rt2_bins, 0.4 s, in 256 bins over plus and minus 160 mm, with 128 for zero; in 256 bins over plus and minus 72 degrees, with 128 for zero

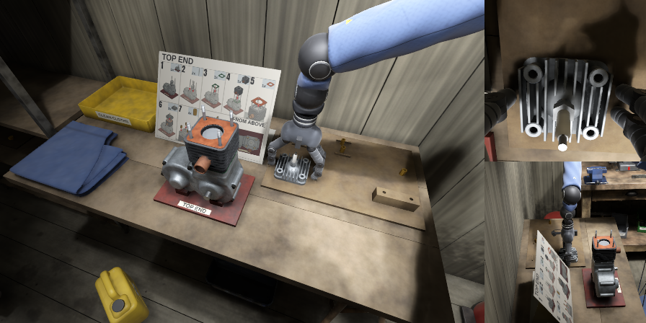R 666 -37 32, 0 0 -100, -13 -99 0, 119, tips 0 -72 177, 15 71 178, -15 70 178. Base. Camera 134 13 606, 66 15 -74, 21 -98 0

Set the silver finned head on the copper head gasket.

0 128 128 128 128 128 128 96 128 139 128 128 118 128 128 118 128 128 128 128
